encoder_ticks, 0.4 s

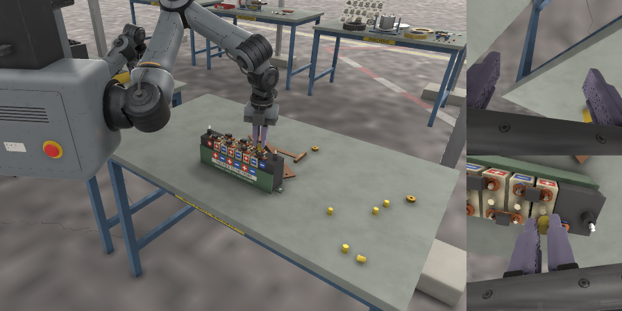R joints 125 0 87 133 66 27 -39, 194 -533 153, 0 0 -100, -18 -98 0, 13. L joints 61 -16 -22 66 5 -109 25, 674 -11 183, 36 2 -93, -6 100 0, 94. Torso joints 278. Base. Camera -724 -546 660, 85 9 -52, 11 -99 1
3471,2046,3037,3557,2803,2356,1605,13,2738,1867,1793,2798,2107,809,2333,94,278,0,0,2048

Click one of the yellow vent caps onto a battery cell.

3467,2048,3046,3554,2802,2347,1612,0,2738,1867,1793,2798,2107,809,2333,94,278,0,0,2048
